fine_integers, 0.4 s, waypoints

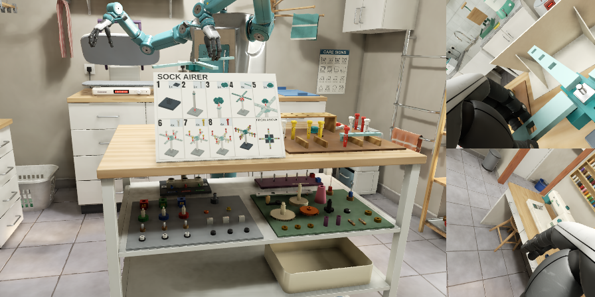R 389 -552 1241, 0 0 -100, 100 0 0, 96, tips 15 -12 123, 21 106 124, 4 106 125. L 363 190 1192, -5 5 -100, -42 -91 -2, 19, tips 14 -31 124, 24 -64 125, 6 -65 125. Base. Camera 1560 1115 1208, -78 -56 -27, -59 81 2
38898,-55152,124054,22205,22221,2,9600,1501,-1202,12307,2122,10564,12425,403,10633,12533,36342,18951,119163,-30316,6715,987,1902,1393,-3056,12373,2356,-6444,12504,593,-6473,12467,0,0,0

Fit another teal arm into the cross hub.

38907,-55151,124045,22206,22223,1,9600,1500,-1198,12309,2123,10560,12426,403,10630,12534,36256,18949,118033,-30311,6725,998,450,1480,-4377,11979,2261,-5726,12310,620,-5839,12236,1,-3,0
